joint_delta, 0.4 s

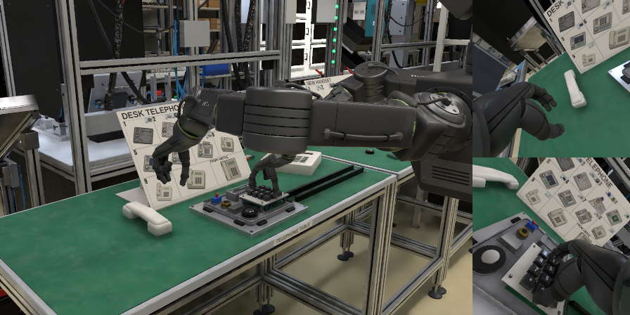R joints 95 0 -114 87 56 -68 101, 534 90 61, 1 0 -100, 100 -1 1, 67, tips 13 0 104, 20 79 105, 5 79 105, -8 35 47, -18 35 42. L joints 121 74 -124 104 70 -58 52, 542 400 171, -1 -2 -100, -97 -26 1, 31, tips 13 -17 104, 20 -61 105, 5 -62 105, -8 -34 56, -18 -33 50. Torso joints 758. Base. Camera -203 983 506, 66 -70 -29, -73 -69 0

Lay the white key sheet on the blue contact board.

R501500501499501500499501t500499500i500501500m500501500r500500500l500500500 L500500500500500500500501t500500500m500500500r500500500l500500500 B500500500
